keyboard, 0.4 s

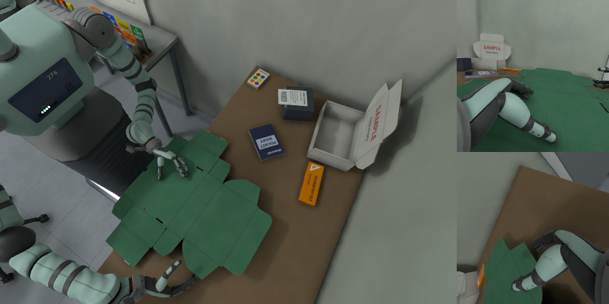R -117 735 -34, 80 0 61, 41 74 -53, 70, tips 13 -2 105, 18 80 105, 3 81 105. L -196 775 270, 16 55 -82, -97 25 -3, 80, tips 15 7 104, 18 -85 105, 0 -85 106. Base. Camera 1574, 1 90 43, 100 -1 0

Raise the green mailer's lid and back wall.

R> d24 w35 L> d1 f1 i1 j1 x2 thumb -1 0 -1 middle 1 -1 -1
